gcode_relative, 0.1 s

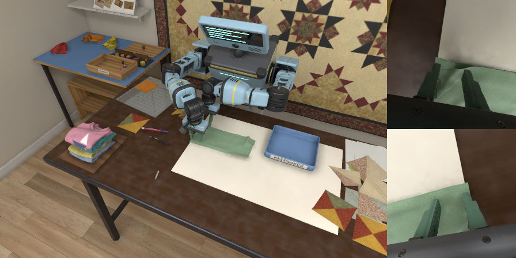R 581 -28 31, -10 0 -99, 2 -100 0, 36. L 459 -34 32, 17 0 -98, -2 100 -1, 35. Base. Camera 1364 378 900, -65 -35 -68, -46 89 -1

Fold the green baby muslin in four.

T1 G91 G1 X0.5 Y0.2 Z-2.6
T2 G91 G1 X2.4 Y-0.4 Z-2.6
